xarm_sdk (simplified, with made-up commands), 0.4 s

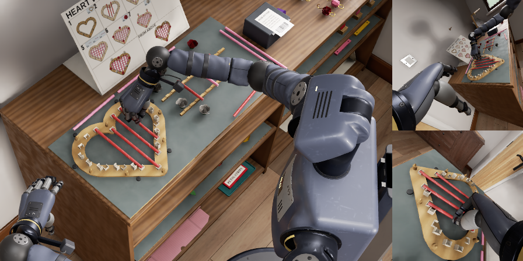R 542 -361 35, 0 0 -100, 56 83 0, 0, tips 14 40 124, 17 50 125, 6 44 71, -10 40 63, -21 39 57. L 660 71 248, -2 -41 -91, -5 91 -40, 96, tips 15 12 123, 21 -106 124, 4 -106 125, -13 -107 122, -28 -104 102. Camera 296 711 1621, 3 -56 -83, -99 -14 5
right.set_servo_cartesian([542.4, -360.5, 34.8, -180.0, 0.1, 145.9])
right.set_gripper_position(0)
right.move_thumb(14.1, 39.9, 124.5)
right.move_index(16.7, 50.5, 125.4)
right.move_middle(6.1, 43.7, 71.2)
right.move_ring(-10.1, 40.3, 63.4)
right.move_little(-21.0, 39.4, 57.0)
left.set_servo_cartesian([659.8, 71.1, 247.7, -156.1, -2.4, -178.1])
left.set_gripper_position(850)
left.move_thumb(15.1, 12.0, 123.1)
left.move_index(21.1, -105.7, 124.2)
left.move_middle(4.0, -106.2, 125.3)
left.move_ring(-12.5, -106.9, 121.5)
left.move_little(-28.1, -104.4, 102.2)

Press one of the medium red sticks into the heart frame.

right.set_servo_cartesian([542.0, -361.9, 20.6, -180.0, 0.0, 146.4])
right.set_gripper_position(2)
right.move_thumb(16.0, 53.2, 120.6)
right.move_index(18.8, 40.3, 121.3)
right.move_middle(6.1, 43.7, 70.2)
right.move_ring(-10.2, 41.4, 62.2)
right.move_little(-20.5, 39.4, 55.8)
left.set_servo_cartesian([660.5, 70.4, 247.2, -156.2, -2.4, -178.1])
